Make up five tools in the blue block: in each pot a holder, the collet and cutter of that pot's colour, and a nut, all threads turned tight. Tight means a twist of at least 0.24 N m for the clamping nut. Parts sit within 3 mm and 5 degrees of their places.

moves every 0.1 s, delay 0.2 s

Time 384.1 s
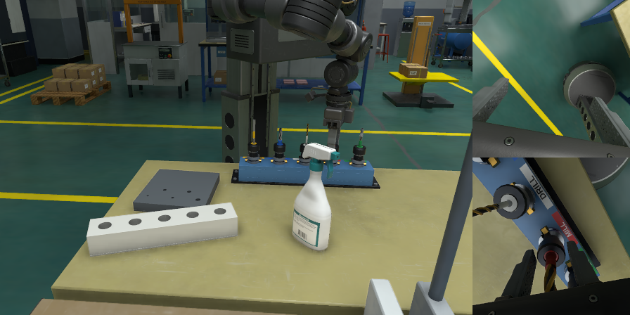C523 R572600502500600500543500590042e541506457 L693518598500600500421500438110e660437651

R499500500500476500500
R499500500500454500500e501494500
R499500500500442500500
R500499500500441500500
R500500501500440500500
R500500500500440500500e502494501
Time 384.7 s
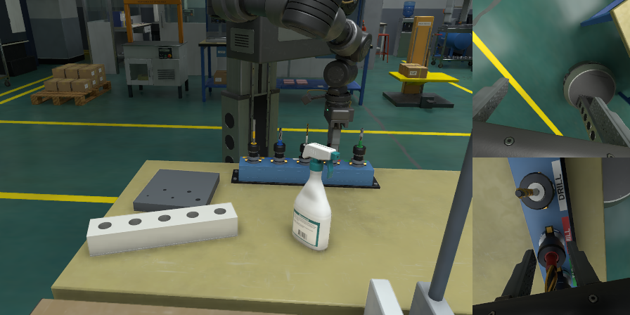C523 R572600502500600500485500599042e541505457 L693518598500600500421500438110e660437651

R500500500500441500500
R500499500500441500500
R500500500500441500500e502494501 Le500500500
R500500500500441500500
R500500500500440500500
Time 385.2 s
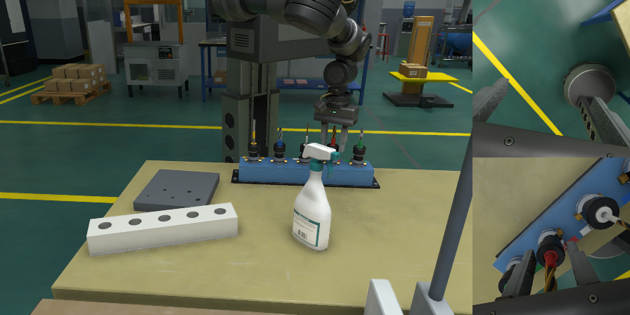C523 R572600502500600500407500537042e542502457 L693518598500600500421500438110e660437651

R499500500500441500500
R499500500500440500500e502494501
R500500500500441500500
R500499500500441500500
R500499500500441500500e503494502
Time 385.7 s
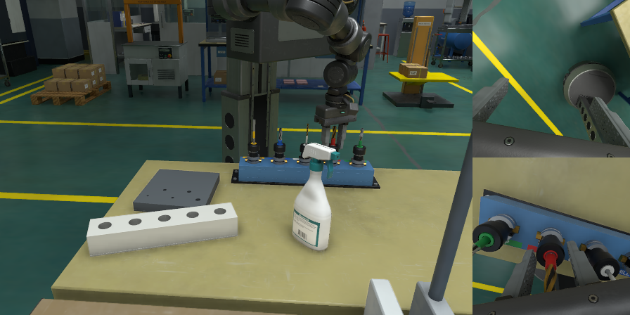C523 R572600502500600500421500439042e544499458 L693519598500600500421500438110e660437651

R500500500500441500500
R500500500500440499500e504493503
R500500500500440499500
R500500500500440500500
R500500500500441500500
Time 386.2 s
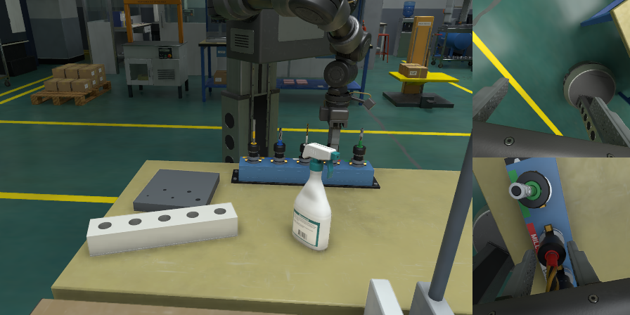C523 R572600502500600500511500401042e545496459 L693518598500600500421500438110e660437651

R500500500500440500500e503492502
R500500500500440500500
R500500500500441500500
R500500500500441500500
R500499500500441500500
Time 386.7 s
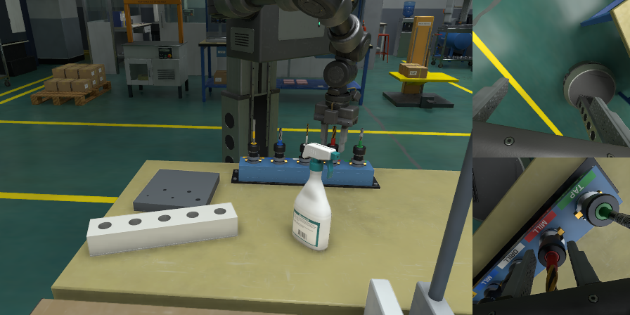C523 R572600502500600500591500459042e546494460 L693518598500600500421500438110e660437651

R499499500500440500500
R499500500500442500500e504494504
R500500500500454500500
R500500500500468500500
R500499500500483500500
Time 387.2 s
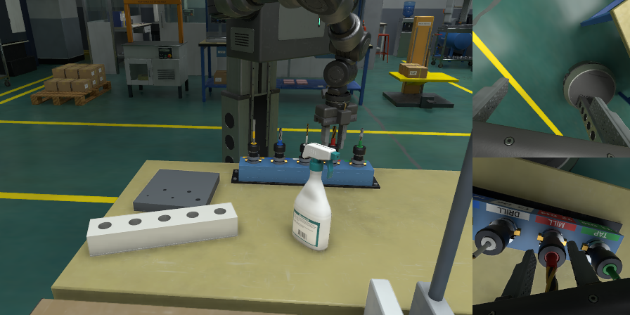C523 R572600502500600500584500555042e548491461 L693519598500600500421500438110e660437651

hold
hold
R500500500500500500482
hold
hold
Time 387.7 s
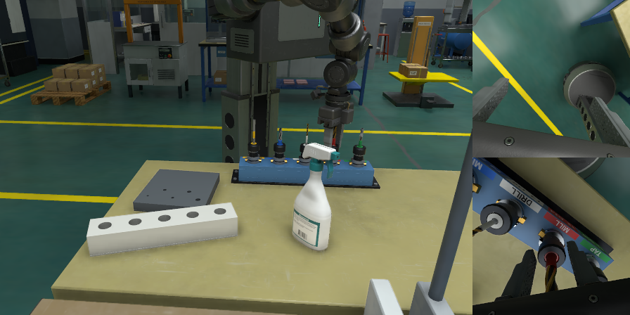C523 R572600502500600500570500571042e548491461 L693518598500600500421500438110e660437651

hold
hold
hold
R500500500500523500500
R500500500500546500500
R500500500500559500500e497503497
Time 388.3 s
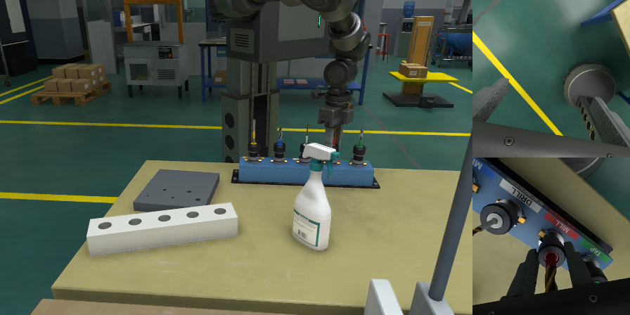C523 R572600502500600500576500565034e548491461 L693518598500600500421500438110e660437651

R499500500500559500500
R499500500500559500500
R499500500500559500500
R499500500500558500500e498504498
R499500500500559500500
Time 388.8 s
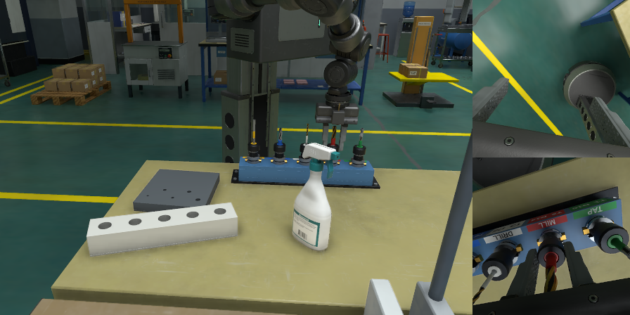C523 R572600502500600500595500468034e546494460 L693519598500600500421500438110e660437651

R499500500500559500500
R499500500500560500500
R498500500501559500500e496505498
R498500500501559500500
R498500500500559500500
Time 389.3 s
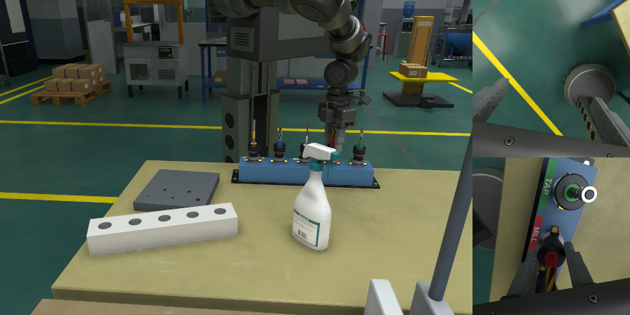C523 R572600502500600500522500402034e545497459 L693519598500600500421500438110e660437651

R498501501500560500500
R499501501500559501500e499504499 Le501500500
R499501501501559501500 Le500496499
R499501501501559500500
R498500501500559500500
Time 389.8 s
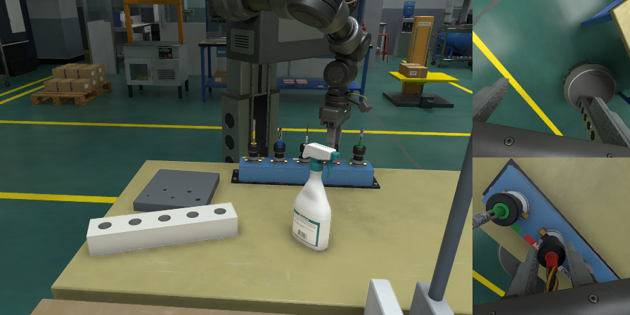C523 R572600502500600500428500431034e544499458 L693518598500600500421500438110e660437651

R499501501500559500500
R499501501501559500500e498504499
R499501501501559500500
R499501501500560500500
R499501501500559500500
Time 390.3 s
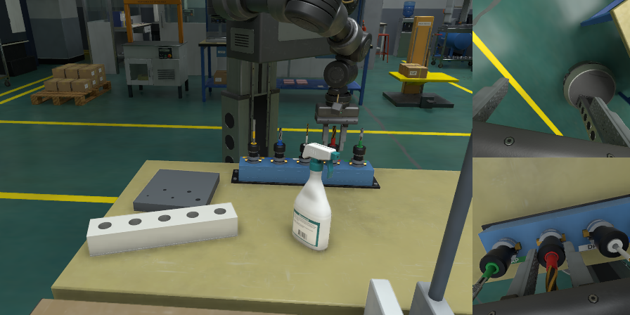C523 R572600501500600500403500526034e542502457 L693519598500600500421500438110e660436651

R499501501500559500500
R500501501501559500500e498504499
R500501501500559500500
R500500501500559500500
R500500501500556500500
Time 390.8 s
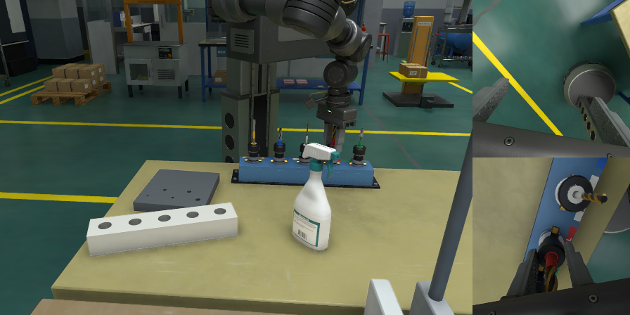C523 R572600502500600500473500596034e541504457 L693519598500600500421500438110e659437651

R500501500500546500500
R500501500500532500510
R500500500500517500508
R500500500500506500500
hold
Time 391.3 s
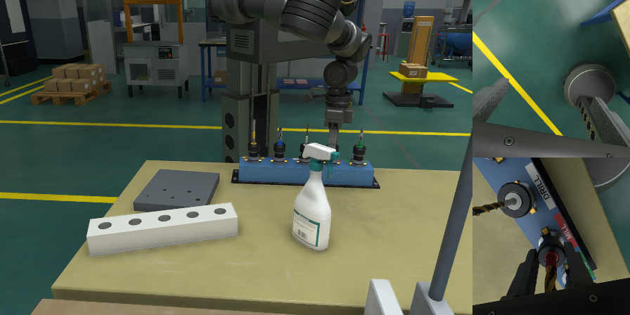C523 R572600502500600500540500591044e540507457 L693518598500600500421500438110e659437651

hold
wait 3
R500500500500477500500e501495500
R500500500500454500500
R500500500500442500500
R500501501500441500500e503494501
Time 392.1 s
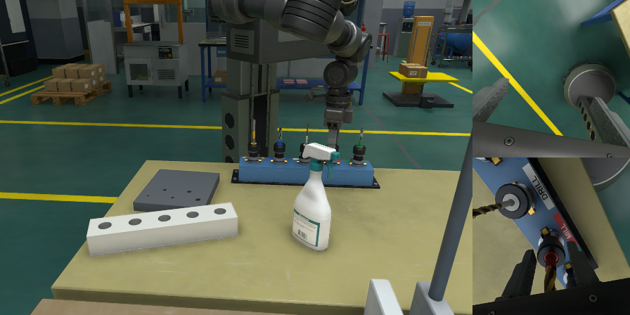C523 R572600502500600500523500597042e541506457 L693518598500600500421500438110e660436651

R500500500500441500500
R499500500500441500500
R500500500500441500500
R500500500500440500500
R500500500500441500500e503493501 Le500500499
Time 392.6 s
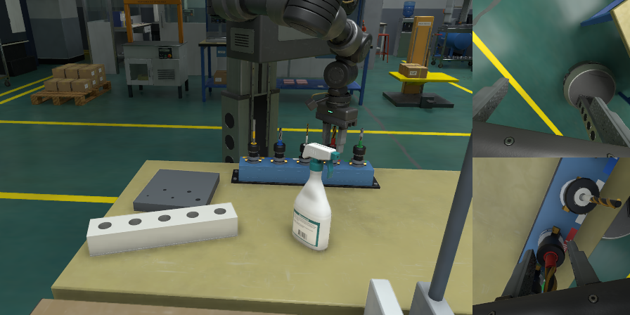C523 R572600502500600500429500570042e542504457 L693519598500600500421500438110e660436651

R500500500500441500500
R500500500500441499500
R500500499500441499500e502493501
R499500499500442500500
R500499500500441500500
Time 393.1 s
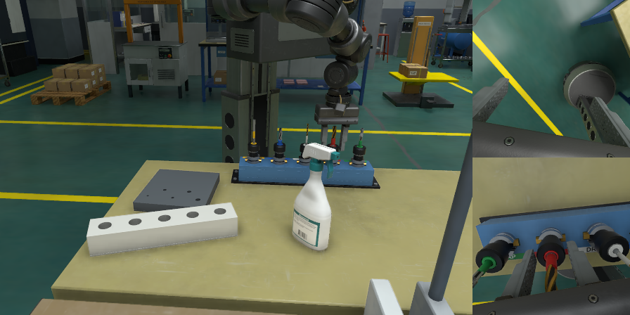C523 R572601502500600500403500475042e543501458 L693518598500600500421500438110e660436651

R500499500500440500500
R500500500500440500500
R500500500500441500500e504495503
R500500500500441500500
R500500500500441500500e504494503
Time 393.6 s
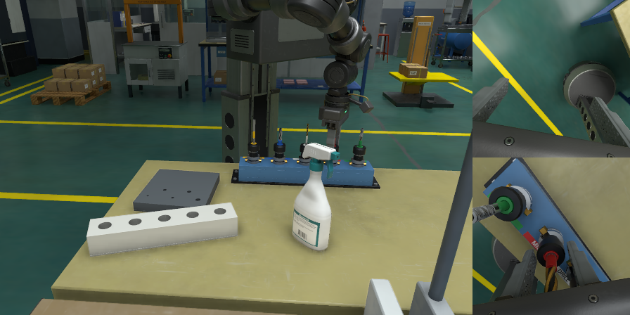C523 R572601502500600500471500404042e544498459 L693518598500600500421500438110e659437651

R500500500500440499500
R500500500500440499500e503492502
R499500500500441500500
R500500500500441500500
R500500501500441500500
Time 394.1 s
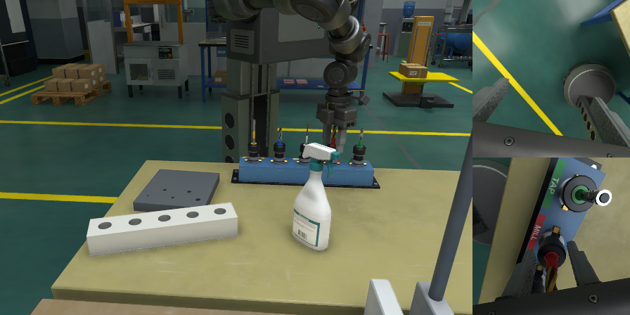C523 R572600502500600500567500426042e546495460 L693518598500600500421500438110e660436651

R500500500500441500500
R500500500500441500500e505492504
R500500500500441500500
R500499500500444500500
R500500500500455500500
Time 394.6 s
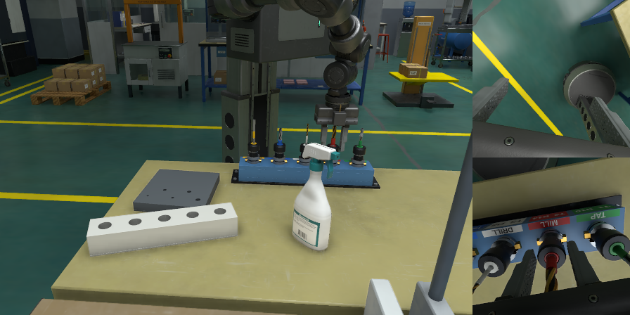C523 R572601502500600500600500509042e547493461 L693518598500600500421500438110e660436651

R500500500500468500500
R499500500500483500500
hold
hold
R500500500500500500482
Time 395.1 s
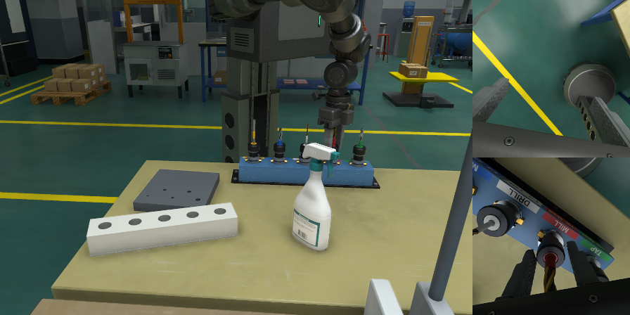C523 R572601502500600500570500571042e548491462 L693518598500600500421500438110e660436651

hold
hold
hold
hold
hold
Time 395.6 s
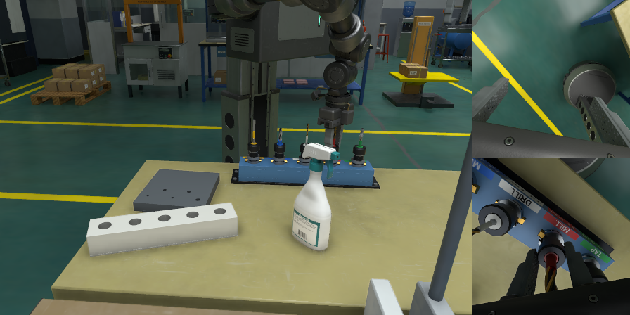C523 R572601502500600500570500571034e548491462 L693518598500600500421500438110e660436651

R500500500500522500500
R500500500500545500500
R500500500500557500500e499503499
R500500500500558500500
R500500500500558500500
R500500500500558500500
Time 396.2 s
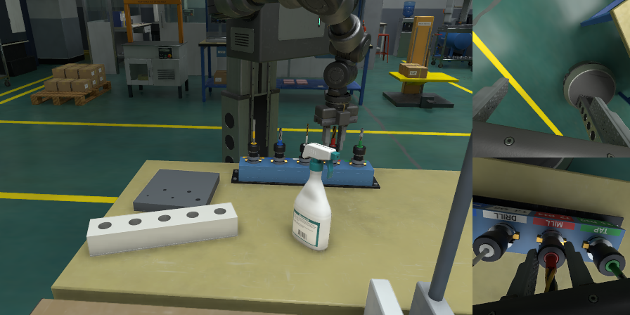C523 R572601502500600500599500510034e547493461 L693518598500600500421500438110e660436651

R500500500500558500500
R499500500500558500500e496504497
R499500500500558500500
R499500500500558500500
R499500500501558500500e497505498
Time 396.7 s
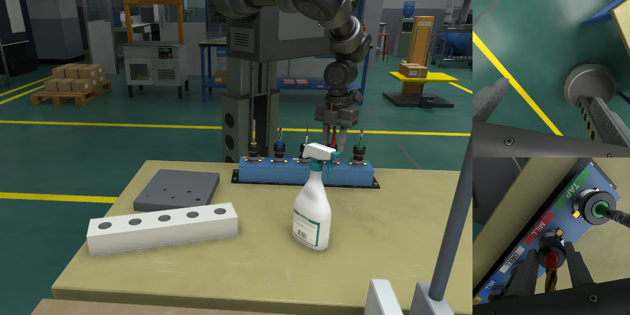C523 R572601502500600500562500422034e546496460 L693519598500600500421500438110e660436651

R499500500501558500500
R499500500500559500500
R499500501500558500500
R499500501501558500500e498504499
R499500501501557500500
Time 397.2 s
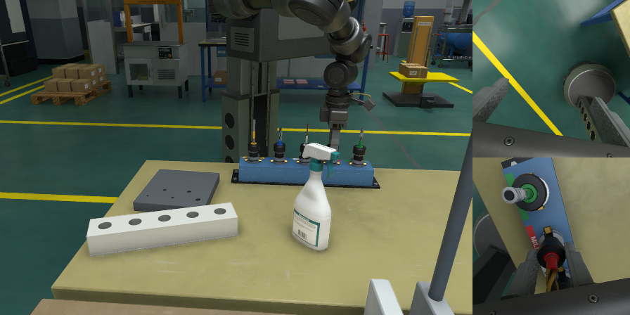C523 R572601502500600499466500406034e544499459 L693519598500600500421500438110e660436651

R499500501501558500500
R499500501500557500500
R499500501501558500500
R499500501501558500500e498505500
R500500501501558500500
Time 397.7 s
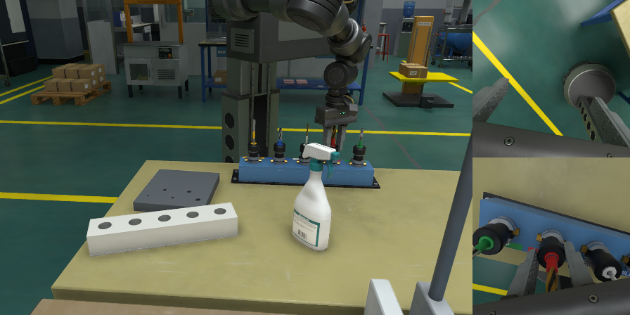C523 R572601501500600500403500478034e543502458 L693518598500600500421500438110e660436651

R500500501500559500500
R500500500500559500500
R500500500500560500500e499505500
R499500500500560500500
R500500501500559500500
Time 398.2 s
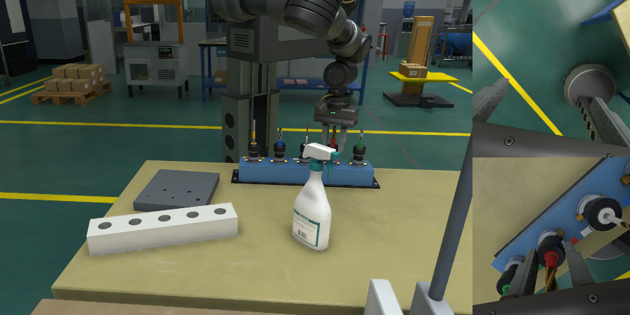C523 R572601502500600500428500569035e542504457 L693518598500600500421500438110e660436651

R500500501500555500500e499503499
R499501500500548500500
R499501500501540500500
R500500500501533500500
R500500500500526500500
